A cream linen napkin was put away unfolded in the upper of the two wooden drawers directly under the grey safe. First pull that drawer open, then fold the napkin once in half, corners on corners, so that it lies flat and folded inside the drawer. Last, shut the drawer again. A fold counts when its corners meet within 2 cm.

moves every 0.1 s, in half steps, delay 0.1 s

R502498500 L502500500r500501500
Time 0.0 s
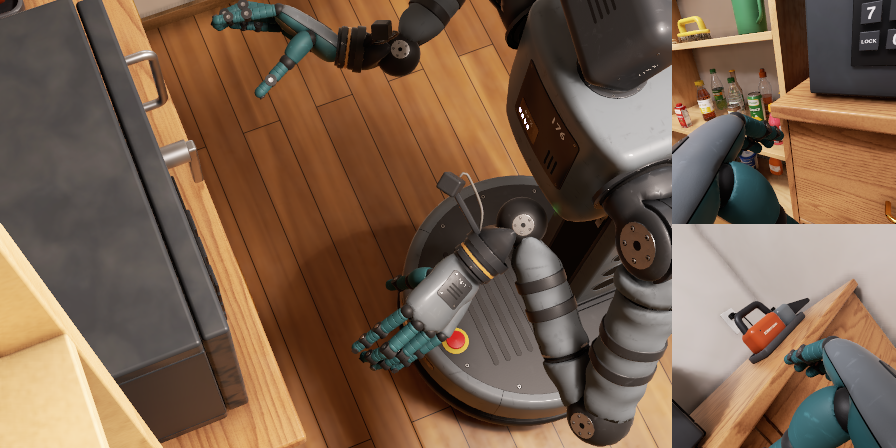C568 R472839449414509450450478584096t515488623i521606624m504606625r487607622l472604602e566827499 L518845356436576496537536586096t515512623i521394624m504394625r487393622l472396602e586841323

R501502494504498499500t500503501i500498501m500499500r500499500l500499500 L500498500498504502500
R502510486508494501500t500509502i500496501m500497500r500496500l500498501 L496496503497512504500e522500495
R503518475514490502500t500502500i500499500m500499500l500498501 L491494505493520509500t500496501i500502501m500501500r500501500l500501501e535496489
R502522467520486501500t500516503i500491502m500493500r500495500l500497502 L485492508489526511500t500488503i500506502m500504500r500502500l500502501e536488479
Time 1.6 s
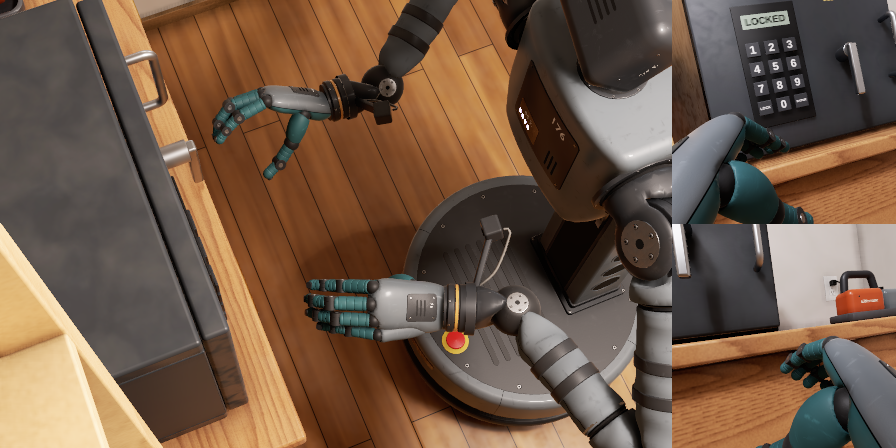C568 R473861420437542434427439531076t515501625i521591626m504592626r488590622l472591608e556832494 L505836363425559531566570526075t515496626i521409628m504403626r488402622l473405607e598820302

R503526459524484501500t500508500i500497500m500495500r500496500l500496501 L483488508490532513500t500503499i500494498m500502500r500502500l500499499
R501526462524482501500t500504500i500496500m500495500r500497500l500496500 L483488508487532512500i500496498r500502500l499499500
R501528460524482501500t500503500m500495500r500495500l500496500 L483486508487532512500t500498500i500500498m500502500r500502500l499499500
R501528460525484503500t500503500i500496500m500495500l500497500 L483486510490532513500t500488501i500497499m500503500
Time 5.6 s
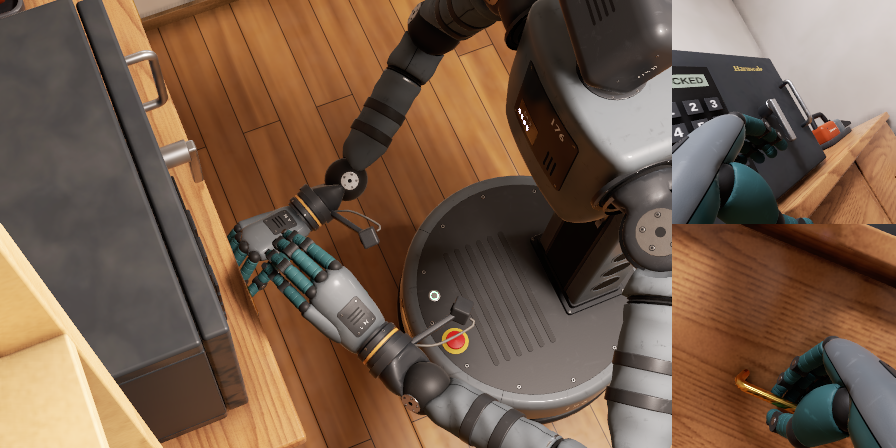C568 R471890379457572445429435471008t515535625i521558626m504558626r488559622l473561609e541847465 L494829369443554562544584468073t515497624i521409626m504409625r488409621l472407608e582804296

Rt500505500i500494500m500494500r500495500l500495500
Rt500505500i500499500r500495500l500495500
Rt501509497i500494497m500498498r500493500l500493500
Rt503524489i499485493m500495496
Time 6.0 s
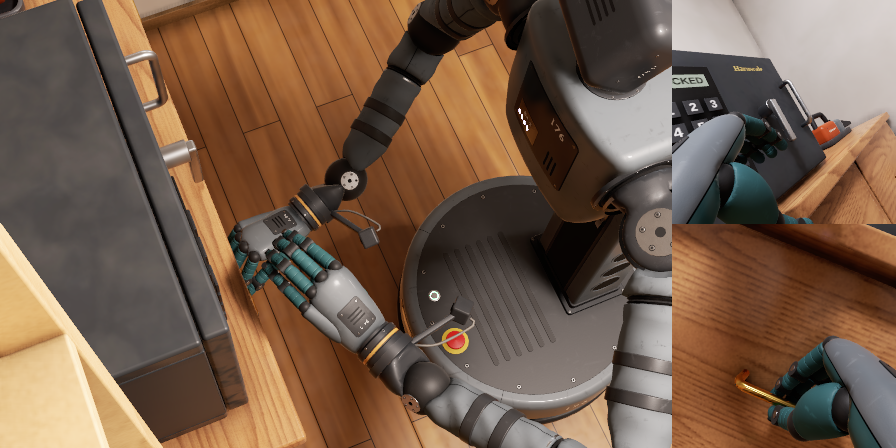C568 R471890379457572445429435471000t515539625i521556627m504551626r488553622l472555610e541847465 L494829369443554563544584468073t515497624i521409626m504409625r488409621l472407608e582804296

Rt505537478i498477489m500492495l502497499
Rt506539475i498475487m501492495l503495498
R513492506t505537477m501492496r500498500l502495498
R532490512t505535478i498474487l500496498
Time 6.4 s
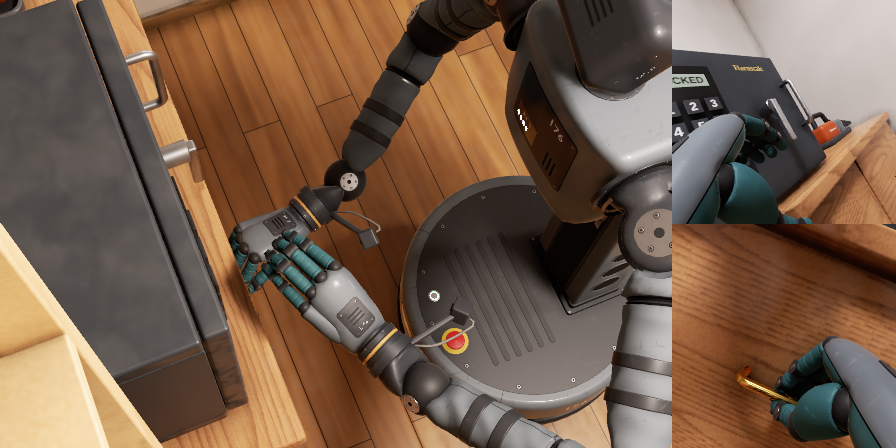C568 R471891379457572446429436470000t516544623i521554625m505548623r488549622l473553610e541847465 L494829369443554562544584468073t515497624i521409626m504409625r488409621l472407608e582804296

R555490523498502500500e528496533
R575490531
R590490537
R596490538
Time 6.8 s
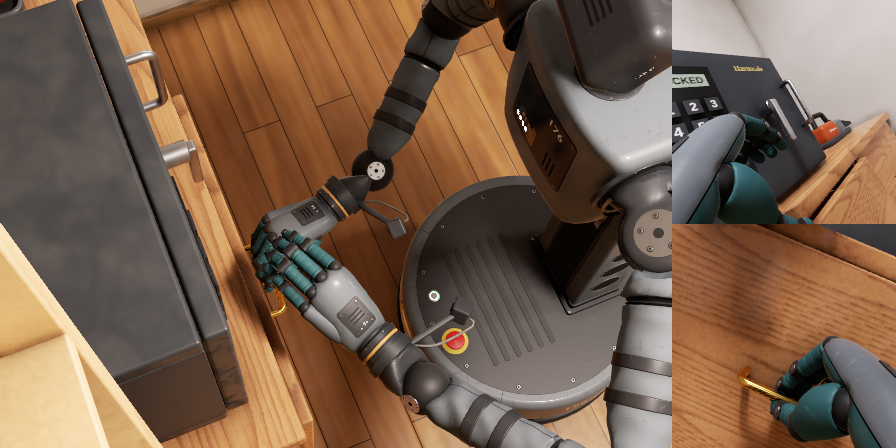C568 R483891384457572446429436470000t516544623i521554626m505547623r488547622l473553609e547846471 L494829369443554563544584468073t515497624i521409626m504409625r488409621l472407608e582804296

R596490540
R596490540
R596490540
R596490540
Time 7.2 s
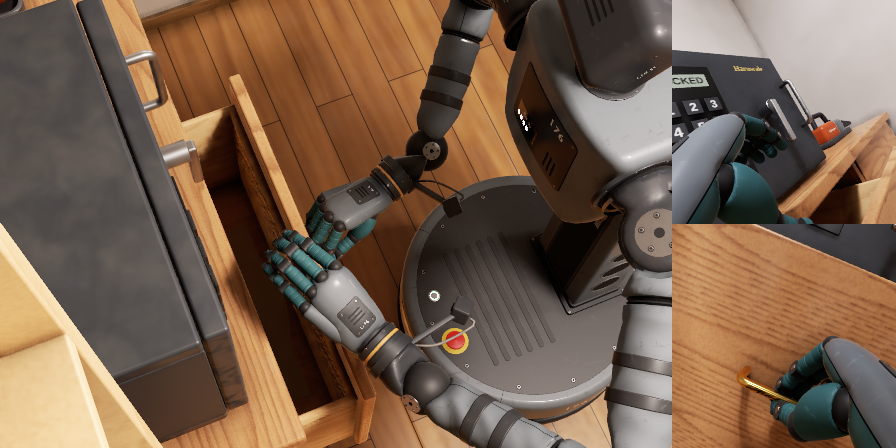C568 R504891392457572446429436470000t516544623i521554626m505547623r488547622l473553609e558843482 L494829369443554563544584468073t515497624i521409626m504409625r488409621l472407608e582804296

R596490540e533472538
R596490540
R596490542
R596490542
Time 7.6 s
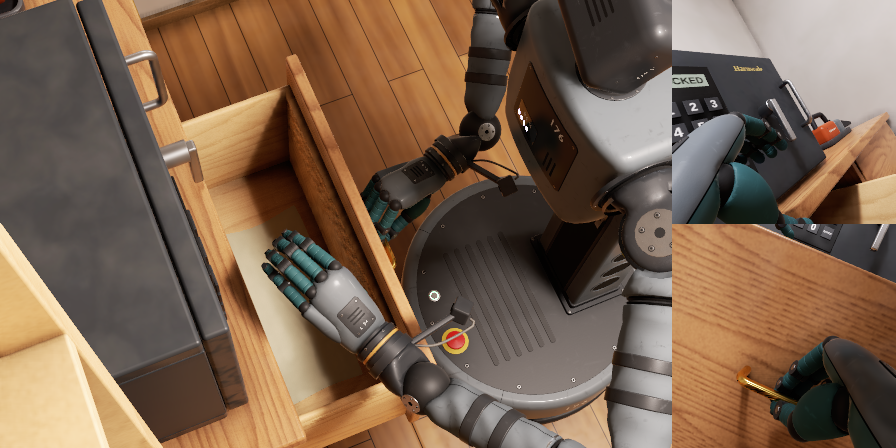C568 R524891400457572446429436470000t516544623i521554626m505547623r488547622l473553609e566837489 L494829369443554563544584468073t515497624i521409626m504409625r488409621l472407608e582804296

R594490540t505535479l499497499
R588490539
R575490533
R556490527
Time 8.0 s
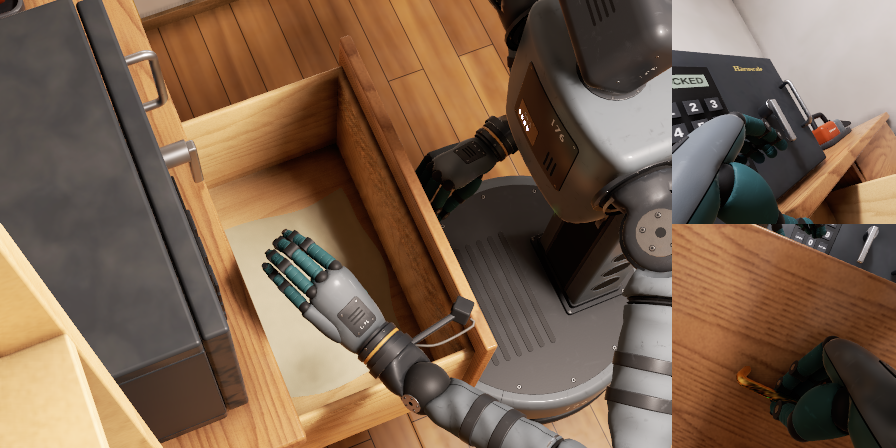C568 R543891408457572446429436470000t516544623i521554625m505547623r488547622l473553609e573832493 L494829369443554563544584468073t515497624i521409626m504409625r488409621l472407608e582804296

R535490518
R515490510
hold
hold
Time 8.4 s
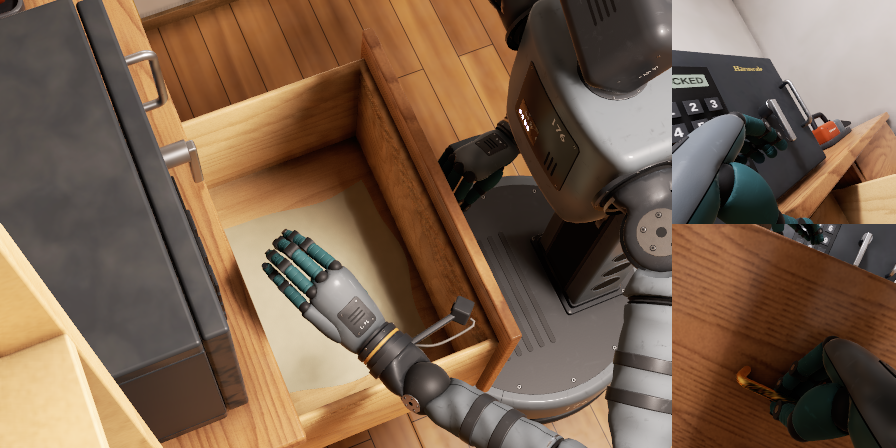C568 R549891410457572446429436470000t516543623i521553625m505547623r488547622l473552609e576830494 L494829369443554563544584468073t515497624i521409626m504409625r488409621l472407608e582804296

Rt504535479l497497500
L503504504500500498500
L502518512499502490500
Ri498476487l498496499 L503540520497504480500
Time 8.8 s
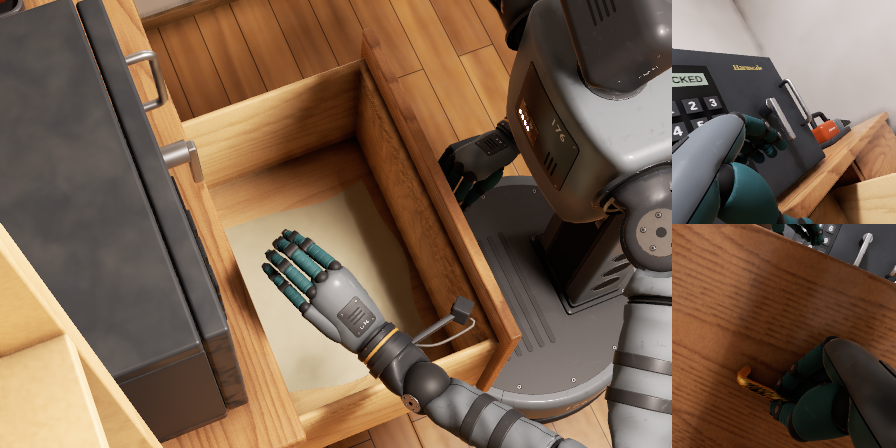C568 R549891410457572446429436470000t516543623i521553625m505546623r488547622l473552610e576830494 L494830369444555563545583467073t515497624i521409626m504409625r488409621l472407608e582804296

L506560528494502469500
L510578533491502459500
L515594536488500451500
L521608536483498446500
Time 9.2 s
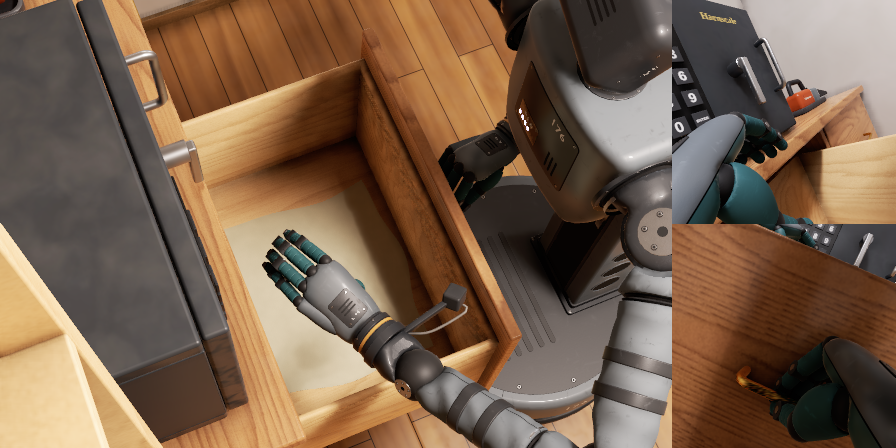C568 R549891410457573446430436470000t516543623i522553625m505546622r488547622l473552610e576830494 L496845375462570561564567463073t515497624i521409626m504409625r488409621l472407608e577805298

L528618531478494442500
L531618522474488443500e457518526
L536616511469480446500e451510529
L534610496463474452500e450506531
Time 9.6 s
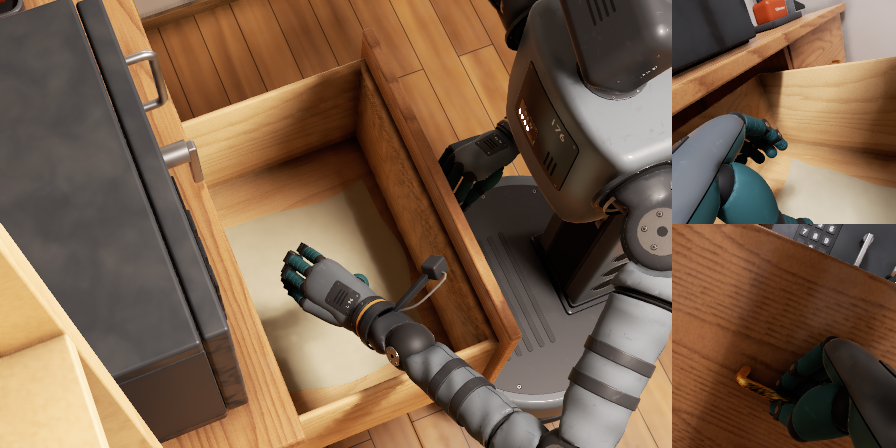C568 R549891410457573446430436470000t516543623i522553625m505546622r488547622l473552610e576830494 L503872380494589546588527460073t515497624i521409626m504409625r488409621l472407608e568808302

L530600484460470459500e450508535
L525586473458468469500e452508537
L520570465457468479500e455504538
L511554460458466489500e459502538
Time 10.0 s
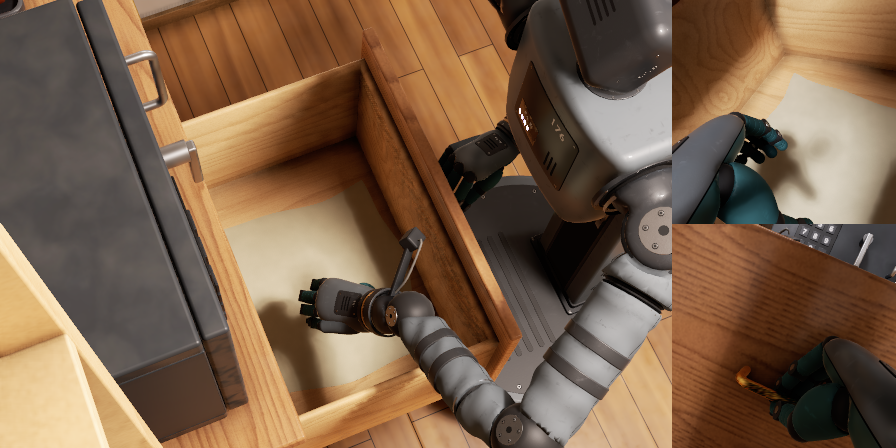C568 R549891410457573446430436470000t516543623i522553625m505546622r488547622l473552610e576830494 L510894375513597519597491479073t515497624i521409626m504409625r488409621l472407608e557810310

L501536460462468499500e463502537
Rt504535479i497477488l497496499 L495522460465470507500e466502535
L491510465471474512500e470500532
L488502471478480515500e477500527
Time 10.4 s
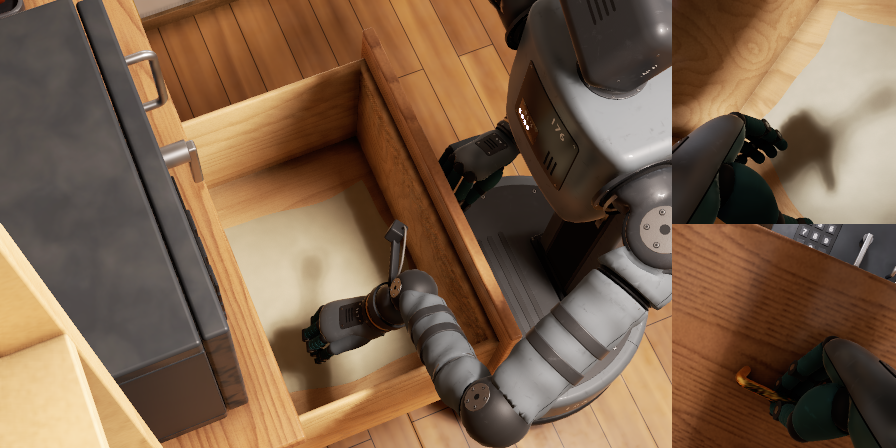C568 R549891410457572446430436470000t516543623i522552625m505546622r488547622l473551610e576830494 L510901365511599495599489506073t515497624i521409626m504409625r488409621l472407608e549811317

L489498477482486515500e483500522
L492496485487490510500e488500516
L495498493493494505500e493502509
Le497502504
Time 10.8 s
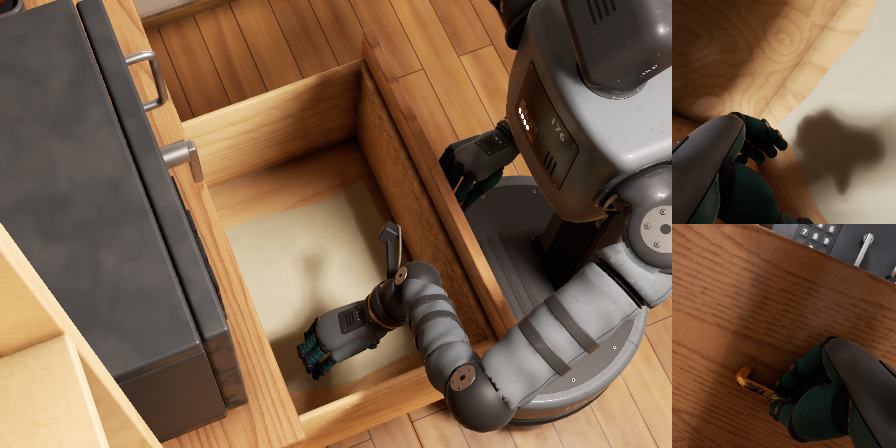C568 R549891410457573446430436470000t516543623i522552625m505546622r488547622l473551610e576830494 L507901360503599484598499517073t515497624i521409626m504409625r488409621l472407608e545810322

hold
L502498500
hold
Rt503527486i498483492m500496498l499497499
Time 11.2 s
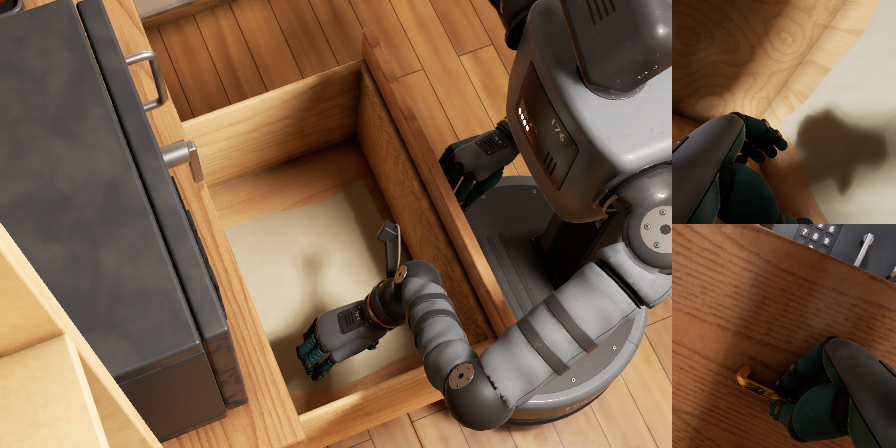C568 R549891410457573446430436470000t516543623i522552625m505546622r488547622l473551610e576830494 L507901360503599483598500518073t515497624i521409626m504409625r488409621l472407608e545811322

R503492504t501510496i499494497m500499499l499499500
R503494506t500499500i501500500m500501500r500501500l500501500
R505494505t500499500i501501500m500501500r500502500l500502500
Rt500501500r500501500l500500499
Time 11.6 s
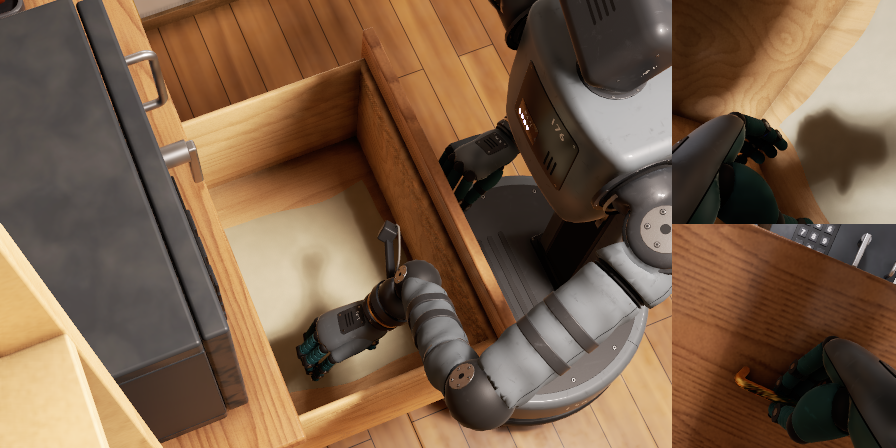C568 R549890411457572446430435471000t517540624i522554625m505547623r488547622l474553610e576830494 L507901360503599483598500518073t515497624i521409626m504409625r488409621l472407608e545811322

R506498503t499501500r500501500l500501500
Rt499498499i500503499m500503499r500504500l498504500
R504498501t499490499i500509499m500515501r500511500l497514499
Rt499483500i500515499m499522502r500515500l499518498
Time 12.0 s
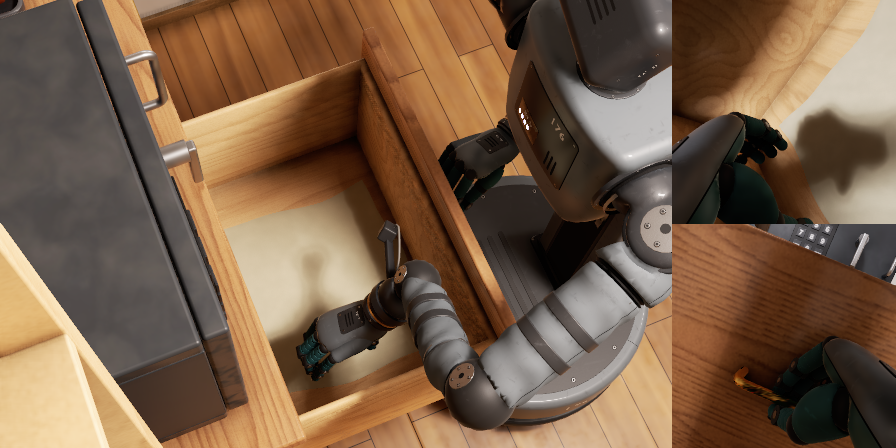C568 R549890411457572446429435471000t516539624i521557625m505551623r488551622l473557610e576830494 L507901360503599483598500518073t515497624i521409626m504409625r488409621l472407608e545811322

Rt499488501i500512500m499519501r500511500l500512499
Rt500495501i500505501m499507501r500510500
Ri500499501l500500501
R500496500t500499500i500499500m499503501r500505500l500501501
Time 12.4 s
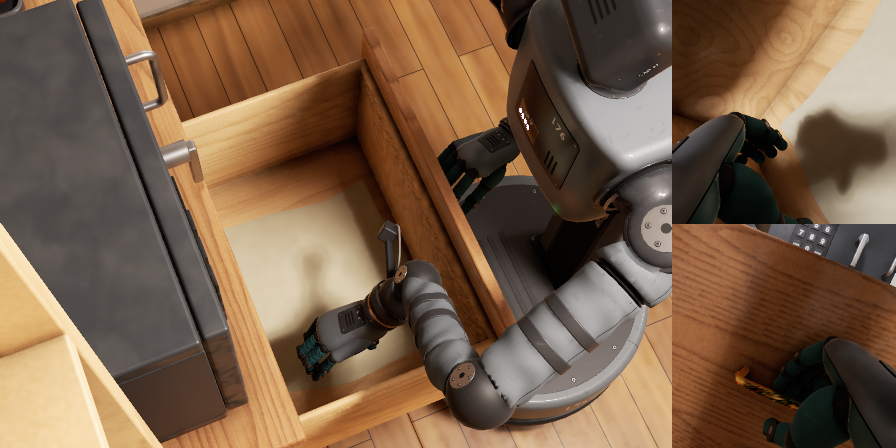C568 R550890411457572446429436471028t515525624i521570625m504567624r488566622l473571609e576830494 L507901360503599483598500518073t515497624i521409626m504409625r488409621l472407608e545811322

R508482511500500500500m499504501
R518464528498498500500i500501500m499505501r500502500l500501500e488472528
R520448548495490505500m500502500e467454543
R514434563489484509500m500499500e450442551
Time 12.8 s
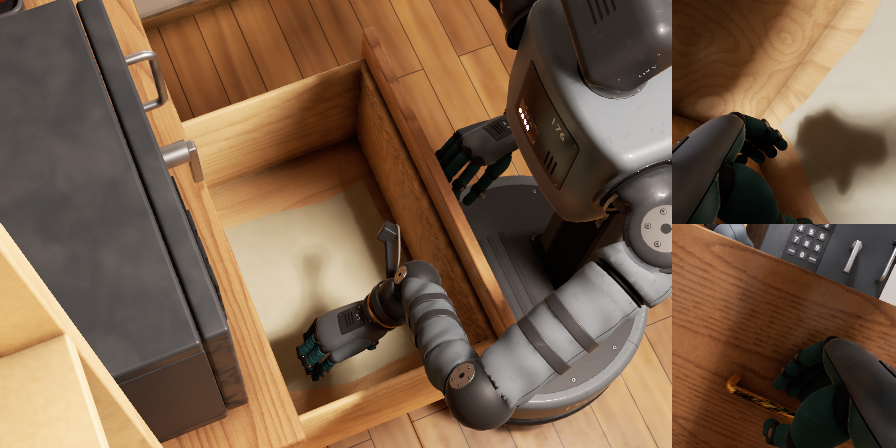C568 R552885416457571444430435471031t515524624i521569625m503571625r488570622l473572609e575827497 L507901360503599483598500518073t515497624i521409626m504409625r488409621l472407608e545811322

R510424563481480513500
R505414554478482513500
R503404538475490509500
R499400520474496503500
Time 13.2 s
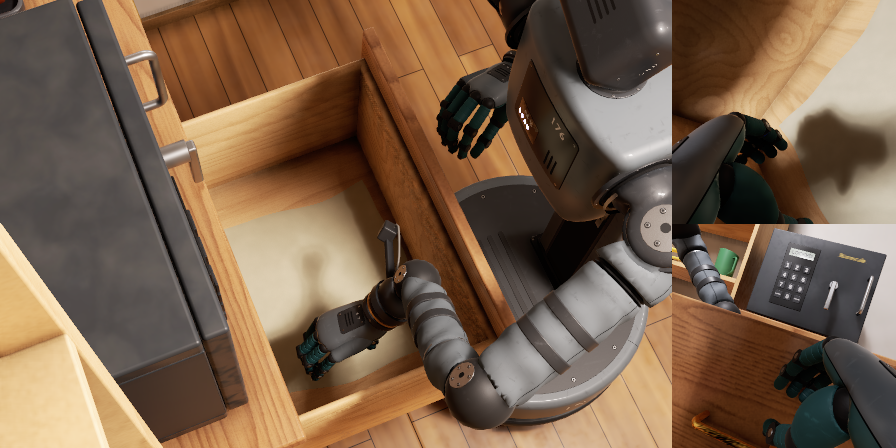C568 R554866428460559430440426472031t515524624i521570625m504570625r488570622l473573609e563814507 L507901360503598483598500518073t515497624i521409626m504409625r488409621l472407608e545811322

R483400506478496499500
R464404499481492494500
R441416498489486493500
R421432496494480497500
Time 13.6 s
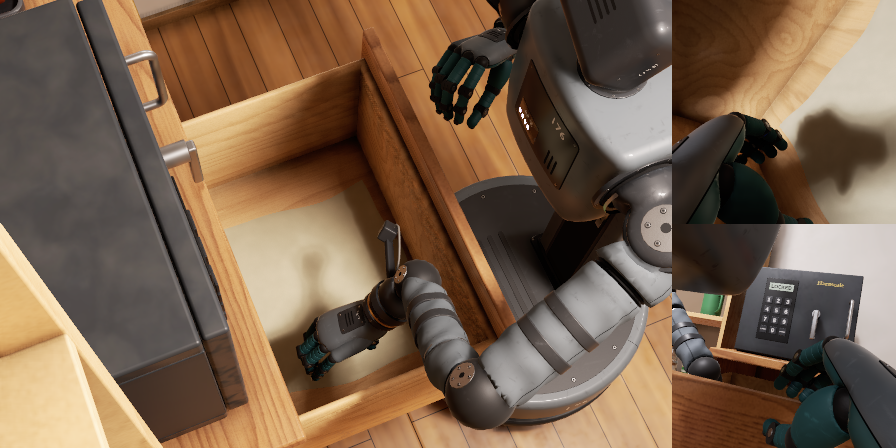C568 R548845429465549420439424480031t515524624i521570625m504570625r488570622l473573609e551801511 L507901360503598483598500518073t515497624i521409626m504409625r488409621l472407608e545811322

R408450488496476499500
R402466479498478500500t500498500i500502500m500502500r500502500l500502500
R403478466501484504500
R404488460501490504500t500497500i500503500m500502500r500503500l500502500
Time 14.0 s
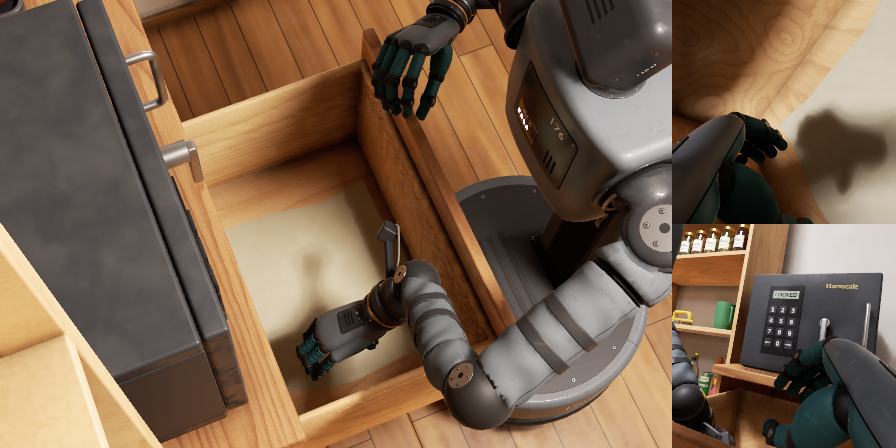C568 R528835425481548415442424470032t515523624i521571625m504571625r488571622l473574609e529782506 L507901360503598483598500518073t515497624i521409626m504409625r488409621l472407608e545811322

R405496454501494504500t500497500i500503500m500503500r500503500l500503500
R405502452503496504500
R405510452508494503500t500496500i500504500m501504500r500503500l500504500
R409518453516494502500t500497500i499502500m501502500l500502500
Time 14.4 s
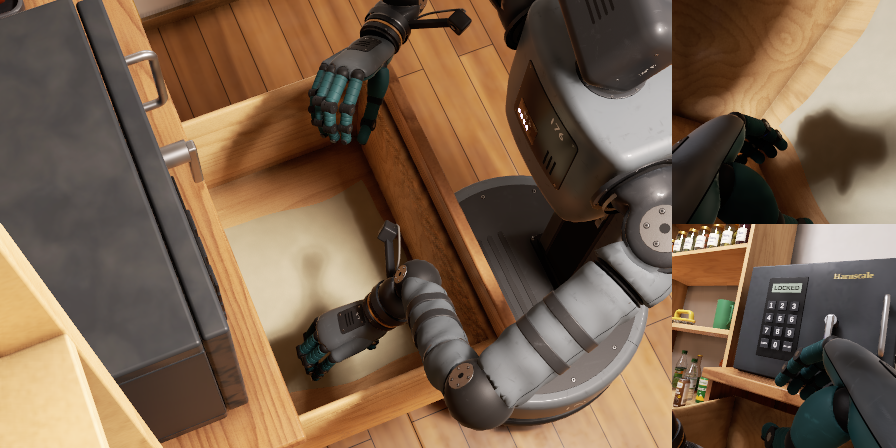C568 R508835415485549414446423465039t515520624i522574625m504574625r488575622l473577609e529780505 L507901360503598483598500518073t515497624i521409626m504409625r488409621l472407608e545811322

R421528464522494501500t500495500i499504500m500504500r500504500l500504500
R430538477528492498500t500499500i500501500m500501500r500501500l500501500
R444540487530492496500t500497500i500503500m500503500r500504500l500503500
R457540494528494496500
